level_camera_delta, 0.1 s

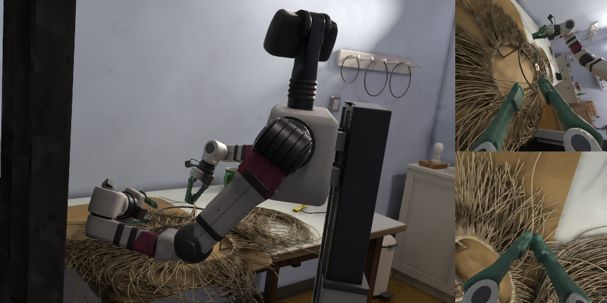R -83 530 1694, -35 93 -12, 73 35 58, 0. L -173 432 1243, 35 36 86, 36 -90 23, 28. Camera 1355, 2 19 98, 99 -11 0

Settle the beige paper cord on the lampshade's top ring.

R501494503500500500500 L500500500
